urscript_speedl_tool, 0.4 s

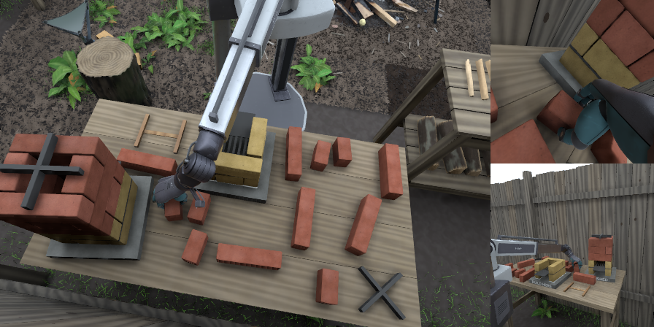R -201 927 303, 0 100 0, -98 0 -20, 45, tips 17 17 122, 21 77 123, 4 76 123, -12 76 119, -27 75 108. Base. Camera 990, 4 90 44, 100 -4 0

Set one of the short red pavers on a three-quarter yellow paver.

speedl(in_tool([-0.011, -0.011, -0.189, 0.00, 0.00, 0.02]), a=5)
rq_move(174)
set_thumb([0.000, 0.000, 0.000])
set_index([0.000, 0.000, 0.000])
set_middle([0.000, 0.000, 0.000])
set_ring([0.000, -0.003, 0.001])
set_little([0.000, 0.000, 0.000])
set_base([0.000, 0.000, 0.000])
